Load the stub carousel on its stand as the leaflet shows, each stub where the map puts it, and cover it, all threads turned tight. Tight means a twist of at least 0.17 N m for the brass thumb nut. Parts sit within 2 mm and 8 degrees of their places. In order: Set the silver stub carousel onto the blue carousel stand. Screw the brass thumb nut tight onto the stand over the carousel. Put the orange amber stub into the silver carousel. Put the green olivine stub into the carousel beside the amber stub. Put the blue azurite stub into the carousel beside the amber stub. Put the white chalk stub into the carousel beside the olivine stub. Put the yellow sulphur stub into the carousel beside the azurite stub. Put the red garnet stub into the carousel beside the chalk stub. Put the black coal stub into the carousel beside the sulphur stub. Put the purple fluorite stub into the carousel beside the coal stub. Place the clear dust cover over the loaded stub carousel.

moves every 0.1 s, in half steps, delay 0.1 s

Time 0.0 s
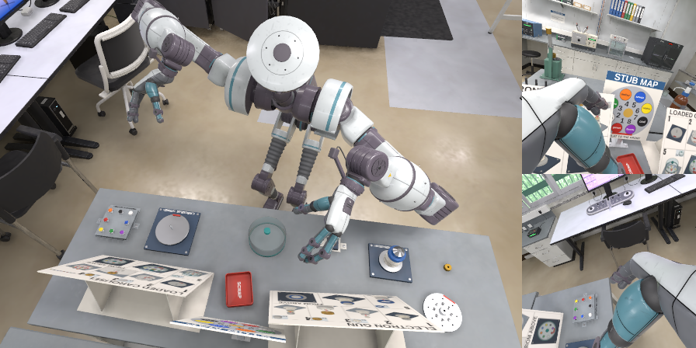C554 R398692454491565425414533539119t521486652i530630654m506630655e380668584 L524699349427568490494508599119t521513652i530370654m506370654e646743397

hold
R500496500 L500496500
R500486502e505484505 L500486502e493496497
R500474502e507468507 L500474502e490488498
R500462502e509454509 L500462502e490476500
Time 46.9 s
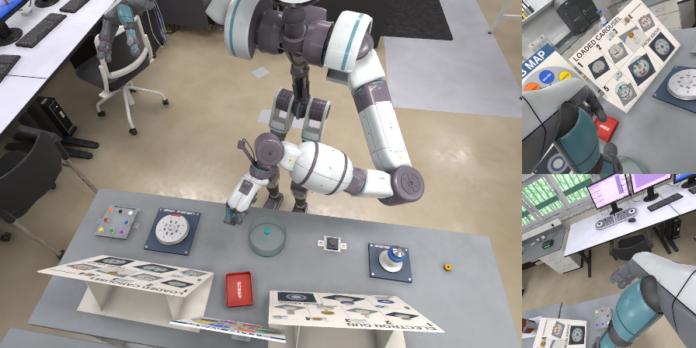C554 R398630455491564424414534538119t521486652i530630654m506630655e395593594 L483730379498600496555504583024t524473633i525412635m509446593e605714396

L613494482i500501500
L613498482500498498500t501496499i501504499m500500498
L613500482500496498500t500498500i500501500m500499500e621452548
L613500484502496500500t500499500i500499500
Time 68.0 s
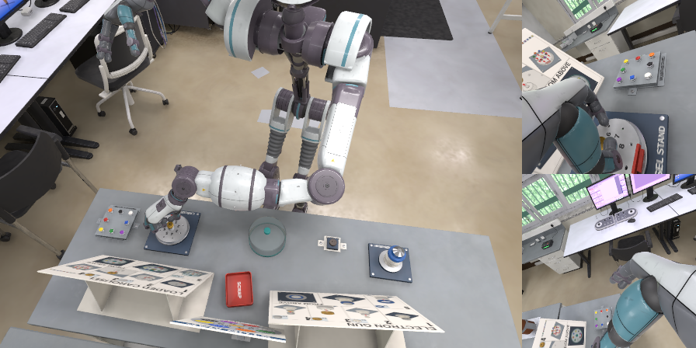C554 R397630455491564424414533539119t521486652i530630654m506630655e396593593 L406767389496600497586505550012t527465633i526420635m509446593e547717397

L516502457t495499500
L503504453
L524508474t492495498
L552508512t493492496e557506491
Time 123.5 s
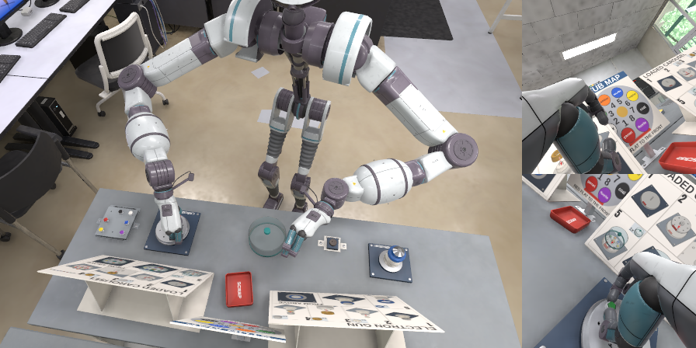C554 R420769382501600495513495401003t524541633i528573635m509555579e371704516 L516735346456565437537576553015t524466633i526417636m509446593e659714430

hold
R500502500502498500500t500499500i500501500
R500502500502496500500t500499500i500501500
R500494500t501495500i500505500
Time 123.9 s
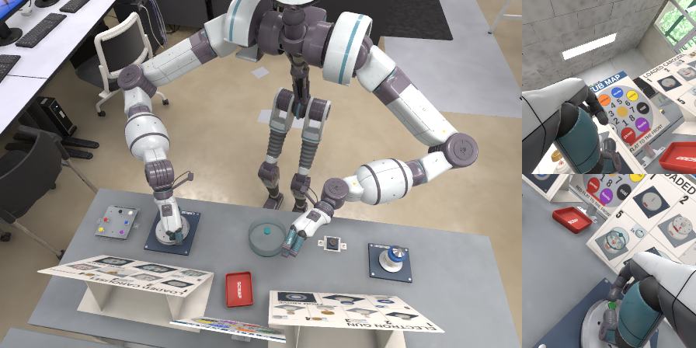C554 R420769382501600495516495401005t524539633i527574635m509555579e371704516 L516735346457565437537576553015t524466633i526417636m509446593e659714430

R500476500t501493501i499509500m500499506
R490458502498504500500t500495500m500498509
R469452507498516500500t499500500i499503500m500499511e488474516
R447460512500528500500m500500508
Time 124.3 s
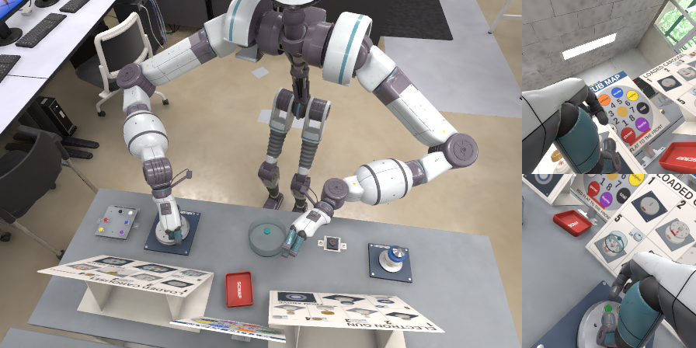C554 R419764382501600495514495401015t525533633i527582635m509554586e370701517 L516735346456565437537576553015t524466633i526417636m509446593e659714430

R434478516500534500500t500502500
R430498517500536500500m500501502
R428502517500538502500m500500501
R427498515498538502500i500499500
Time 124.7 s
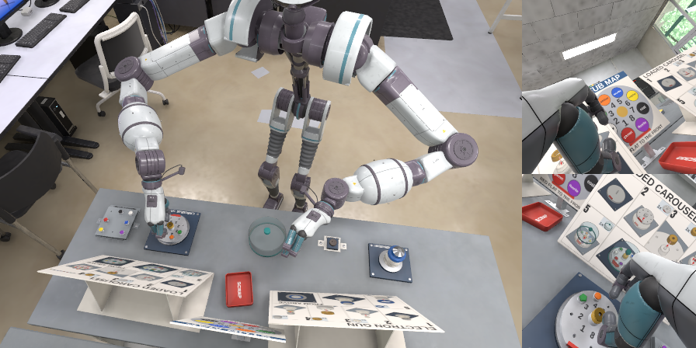C554 R407760385500600495493495400012t524535633i526582635m509554592e368700522 L516736347456565437537576553015t524466633i526417636m509446593e659714430

R430500517498538502500m500500501
R430500517500538502500e495494517
R430500517500538502500
R429498515500538502500
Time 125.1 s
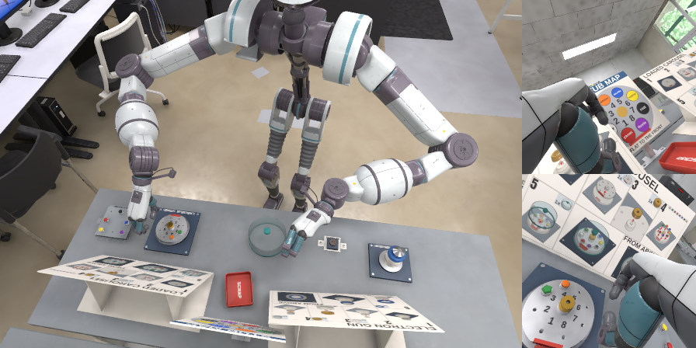C554 R392760389499600495466494406012t524535633i526581635m509554593e367699527 L516735346456565437537576553015t524466633i526417636m509446593e659714430

R429500515500538502500
R429500515498538502500
R430506517498538502500
R438514516500534502500e500502500
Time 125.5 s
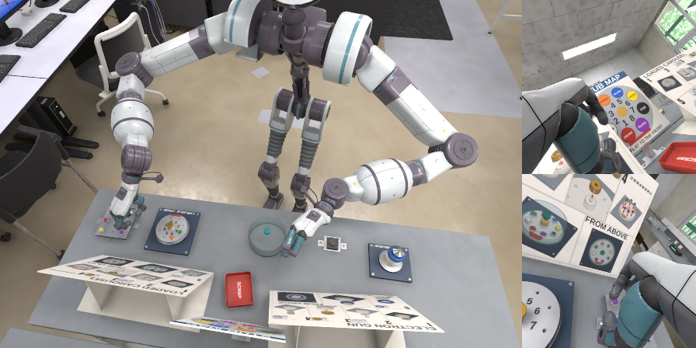C554 R377760392497600495441494419012t524535633i526581635m509554593e367700529 L516735346456565437537576553015t524466633i526417636m509446593e659714430

R453530509500524502500e503506495
R474538504500514502500e505512495
R490526502
hold
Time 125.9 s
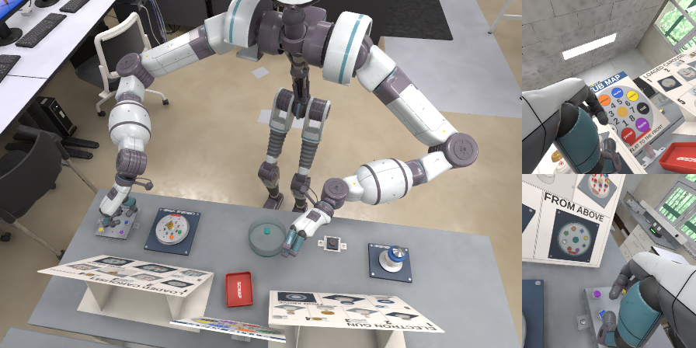C554 R366765394496600495427494432012t524535633i526581635m509554593e367701529 L516735346456564437537576553015t524466633i526417636m509446593e659714430

hold
hold
R500516502
R500530502
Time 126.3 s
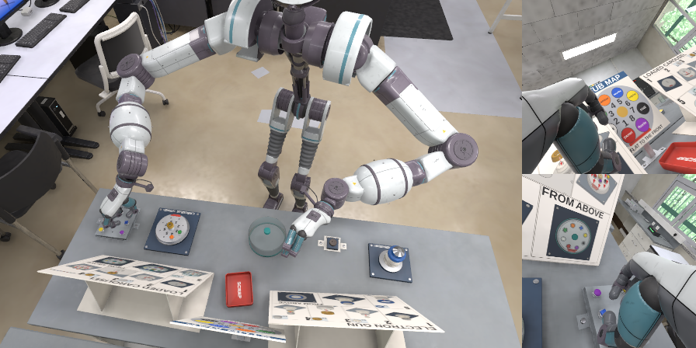C554 R366766394495600495427493432012t524535633i526581635m509554593e368701529 L516735346456565437537576553015t524466633i526417636m509446593e659714430

R500536502
R498530500
R500524500
R500516502
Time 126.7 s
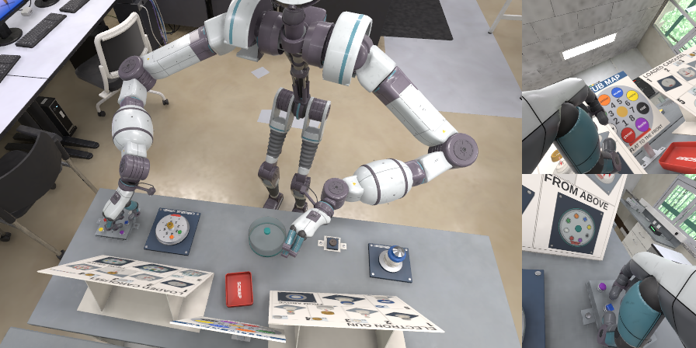C554 R366772394495600495427493432012t524535633i526581635m509554593e369704529 L516735346456565437537576553015t524466633i526417636m509446593e659714430

hold
hold
Rt500500501i500498500
Rt500503501i500495500
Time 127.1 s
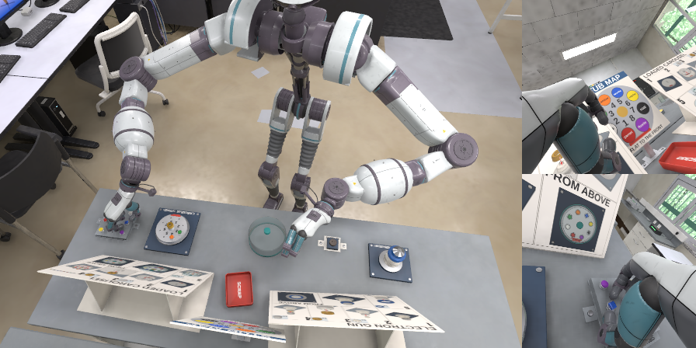C554 R366773395495600495427493432011t524536632i526581635m509554593e369705529 L516735347456565437537576553015t524466633i526417636m509446593e659714430

hold
Rt500503501i500495500
Rt500502501i501495500
Ri500500501
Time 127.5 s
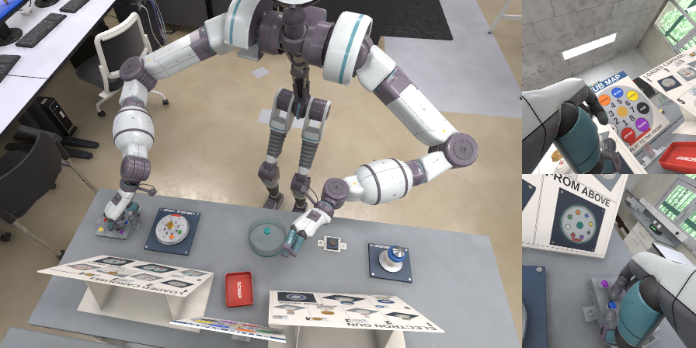C554 R366773395495600495427494432005t524539633i526576635m509554593e369705529 L516735347456565437537576553015t524466633i526417636m509446593e659714430

Rt500503500i500501500
R500506500t500501500i500497499
Rt500505497i501492496m500500497
Rt501510496i502487494m500499496
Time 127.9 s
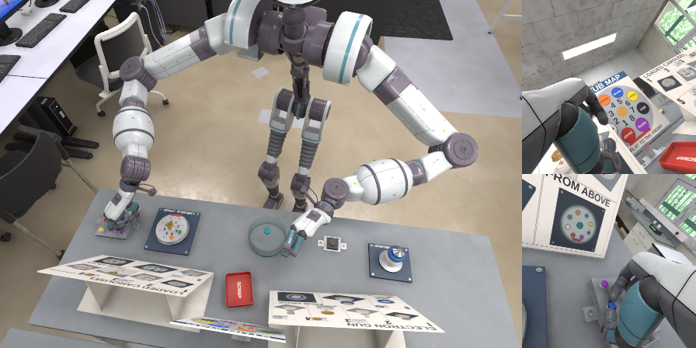C554 R366773395495600495427493432004t524540633i527575635m509554593e369705529 L516735347456565437537576553015t524466633i526417636m509446593e659714430

R500502500t502511495i503487494
R500486500t502512495m500500496
R502464500i502487494m500500496
R511438494500492500500m500500496e490472502
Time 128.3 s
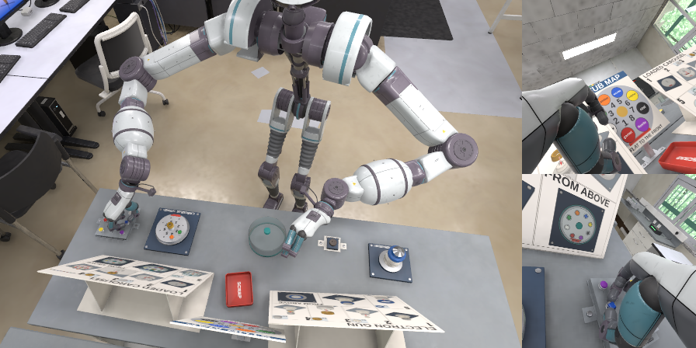C554 R366772395495600496427494432002t524541632i528573635m509554588e369705529 L516736346457565437537576553015t524466633i526417636m509446593e659714430

R523428490500482500500m500500496e488466502
R534444485500472500500e490474502
R544474483502466500500m500500496e496486499
R546492481502464500500
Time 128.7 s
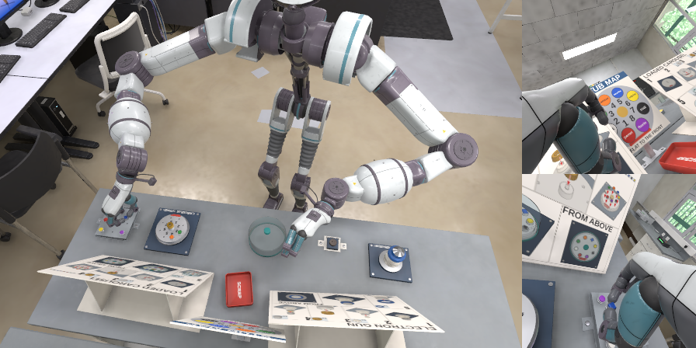C554 R373760392495600495441493420002t525541633i527573635m509554582e367699530 L516735347456565437537576553015t524466633i526417636m509446593e659714430

R545496479500464498500m500501497
R546502481502462498500
R546500481500462498500
R545500479500464498500
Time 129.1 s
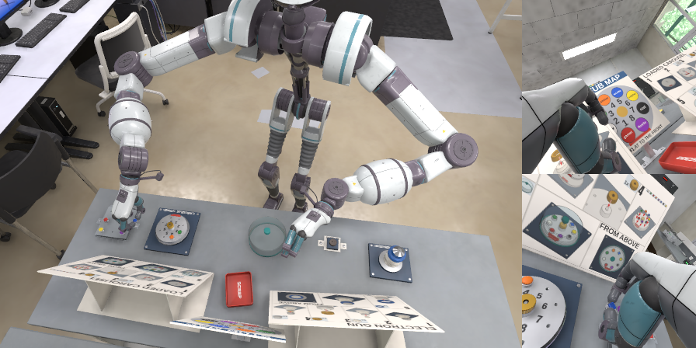C554 R381759388497600495461494408003t525541633i527573635m509555580e367698528 L516735346457565437537576553015t524466633i526417636m509446593e659714430

R548502480500464498500
R548500480500462498500
R546500481502462498500e501492480
R546500481502464498500e500492476
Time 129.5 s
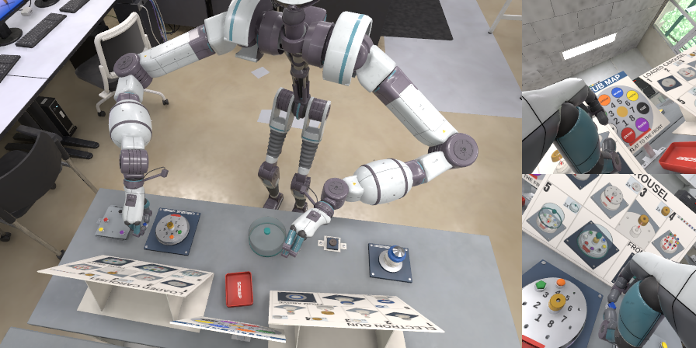C554 R391759384498600494487494401003t525541633i527573635m509555579e367698525 L516735346457565437537576553015t524466633i526417636m509446593e659714430

R545500479500464498500e502494473
R548504480500462498500
R543500479500464498500
R534516487502472498500
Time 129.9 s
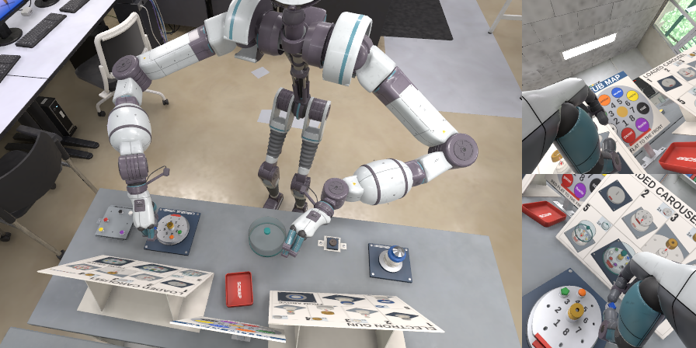C554 R402759380500600495517495402003t525541633i527573635m509555579e368697518 L516735346457565437537576553015t524466633i526417636m509446593e659714430

R527524490502480498500
R511518494
R504506497
hold
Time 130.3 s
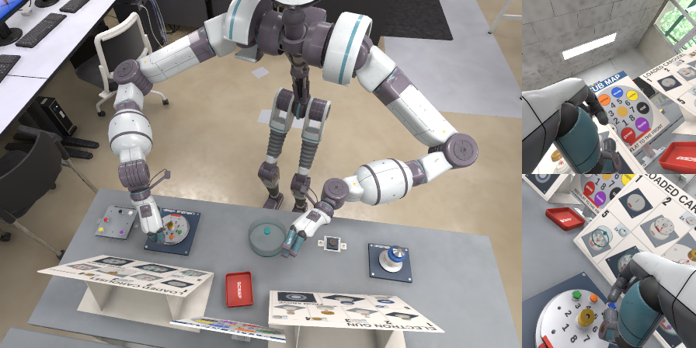C554 R406763378501600495526495404003t525541633i527573635m509555579e369698515 L516735346457565437537576553015t524466633i526417636m509446593e659714430

hold
R500502500
R500506500500498500500
R500510500
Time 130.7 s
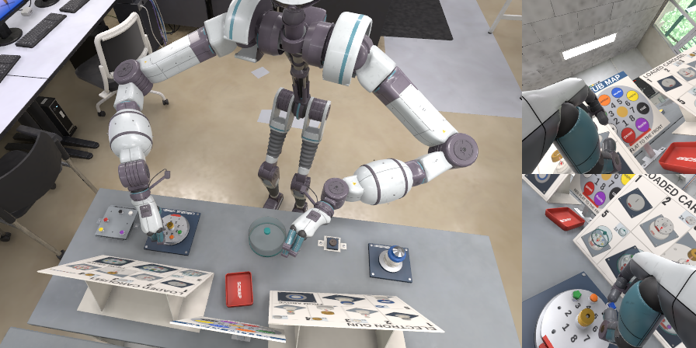C554 R406763378501600495526495404003t525541633i527573635m509555579e369699515 L516735346456565437537576553015t524466633i526417636m509446593e659714430

R500512500500500500500
R500512500
R500512500
R500512500
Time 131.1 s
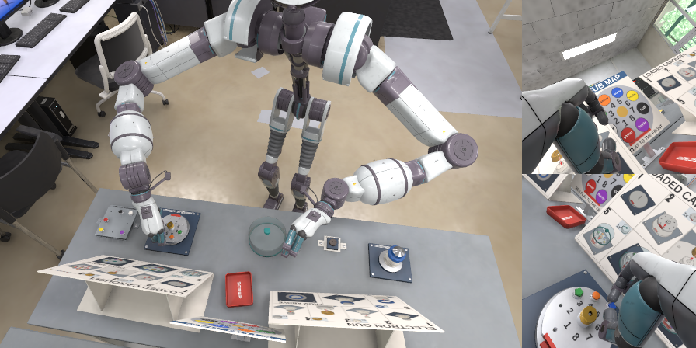C554 R406765378501600495526495404003t525541633i527573635m509555579e370700515 L516735346457565437537576553015t524466633i526417636m509446593e659714430

R500512500
R500510500
R500510500
R500512502
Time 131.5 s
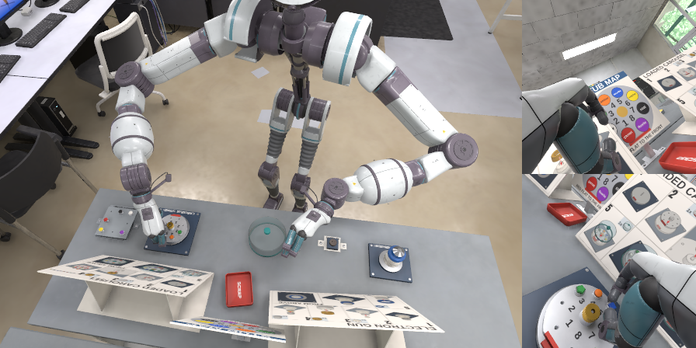C554 R406767378501600495526495404003t525541633i527573635m509555579e370701515 L516735346456565437537576553015t524466633i526417636m509446593e659714430

R500514502
hold
hold
R500500500
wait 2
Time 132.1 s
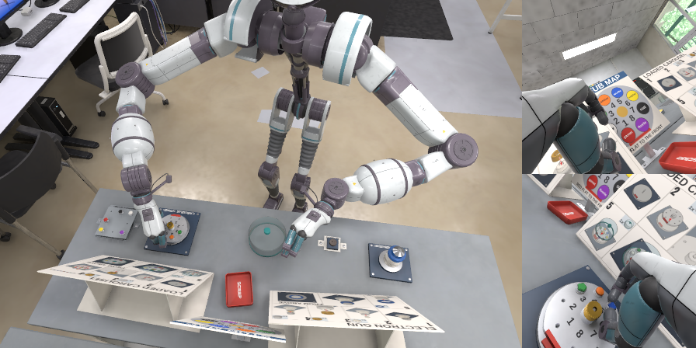C554 R406769378502600495526495404003t525541633i527573635m509555579e370701515 L516735346457565437537576553015t524466633i526417636m509446593e659714430

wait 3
R500500502500498500500t500507497i501493497
Rt500501500i500499500
R500500500500498500500t500499500i500501500
R500500500500496500500
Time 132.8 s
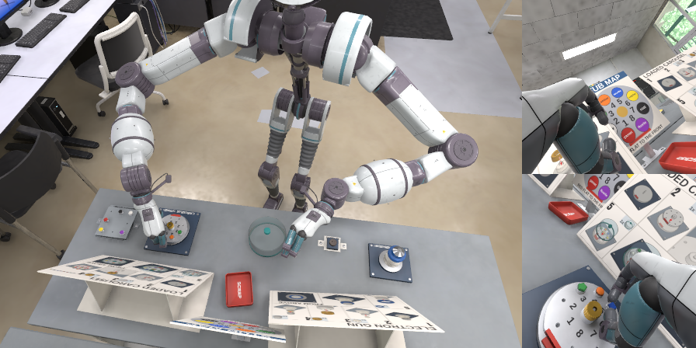C554 R406769378502600495527495404003t524540633i527573636m509555579e370701515 L516735346456565437537576553015t524466633i526417636m509446593e659714430

Rt500499500i500501500
R500498500500498500500t500498500i500501500
R500482500t500494500i499504499
R494464503i499508499m500499506
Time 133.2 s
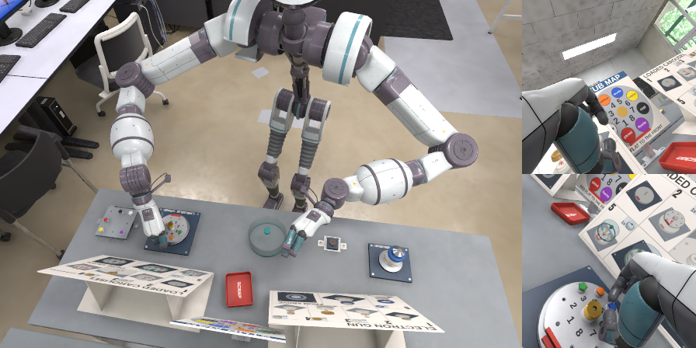C554 R406769378502600495529495404006t524538633i527575636m509555579e370701515 L516735346457565437537576553015t524466633i526417636m509446593e659714430

R473452518500506500500t500497500i499506500m500499509
R447456539500514500500t500501500m500499509
R423474554498520500500m500500507
R412492560498522500500e481474574
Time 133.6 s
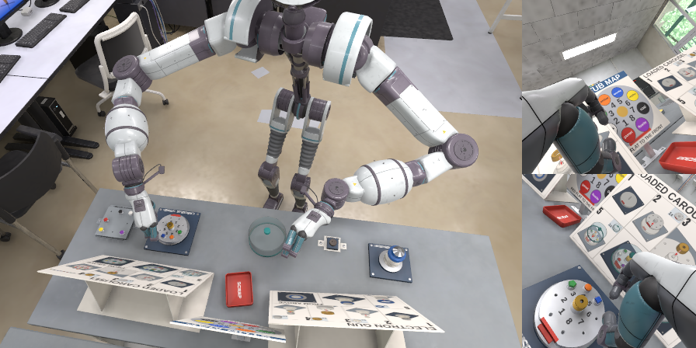C554 R398760383501600495523495403012t524535633i526582635m509554589e368697521 L516735346456565437537576553015t524466633i526417636m509446593e659714430

R409500563500522500500i500499500m500501503e483474573
R411500563500522500500e487474573
R413504564500522500500e489476573
R414506560498522500500
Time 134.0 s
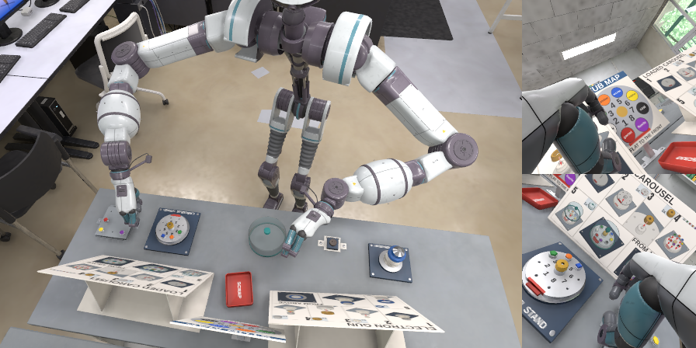C554 R379760397500600494507494400012t524536633i526581635m509554592e364692536 L516735346456565437537576553015t524466633i526417636m509446593e659714430

R438526544500516500500
R463540524500510500500
R485534508
R496514501
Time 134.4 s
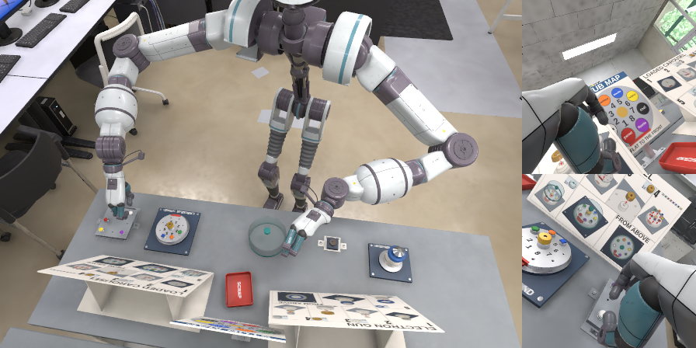C554 R368765405500600493496493400012t524536633i526581635m509554593e363690546 L516735347456565437537576553015t524466633i526417636m509446593e659714430

hold
hold
hold
hold
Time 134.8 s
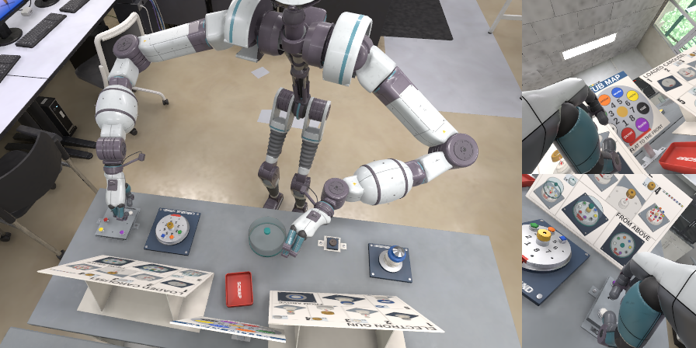C554 R368766405500600493496493400012t524536633i526581635m509554593e363691546 L516735346456565437537576553015t524466633i526417636m509446593e659714430

R500514500
R498528500
R498536500
R498532500
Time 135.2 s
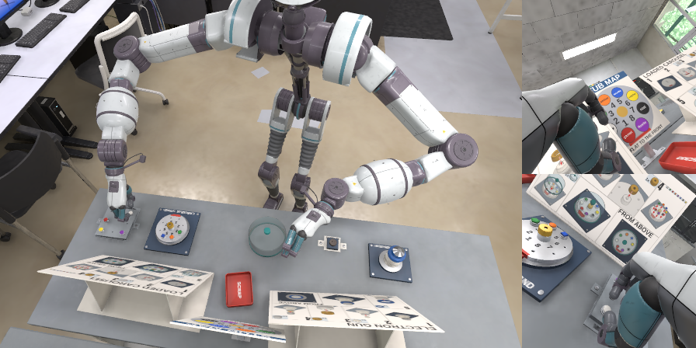C554 R367770405500600494496494400012t524536633i526581635m509554593e364692546 L516735346457565437537576553015t524466633i526417636m509446593e659714430

R502524500
R502516500
R500506500
Rt500500501i500501500
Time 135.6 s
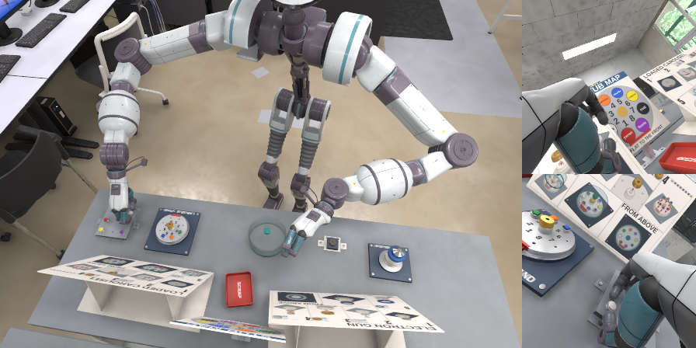C554 R367773404500600493496493400012t524536633i526581635m509554593e364694545 L516735347456564437537576553015t524466633i526417636m509446593e659714430

Ri500499500
Rt500504501i500495501
hold
Ri500495500
Ri500495500
